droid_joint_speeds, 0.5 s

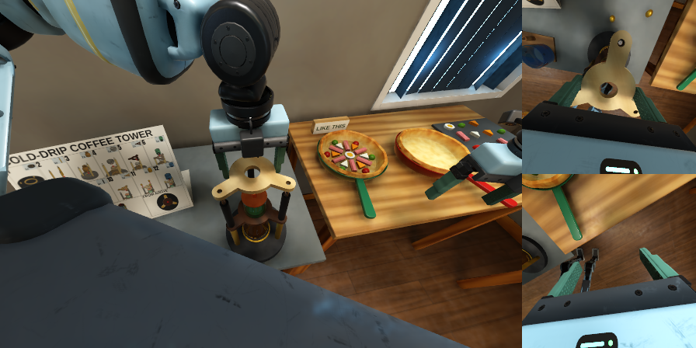R joints 125 56 -96 104 -81 93 -145, 483 -300 1042, 0 0 -100, 24 -97 0, 104. L joints 146 35 -105 123 116 -80 110, 364 120 1089, 0 0 -100, 48 -88 0, 91. Torso joints 447. Base. Head 20 52. Camera 161 26 1354, 58 21 -78, 34 -94 0

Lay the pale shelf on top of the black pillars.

[0.00, 0.00, 0.00, 0.00, 0.00, 0.00, 0.00, 0.05, -0.03, -0.01, -0.02, 0.01, -0.04, 0.02, 0.02, 0.23, 0.000, 0.000, 0.000, 0.000, 0.00, 0.00]
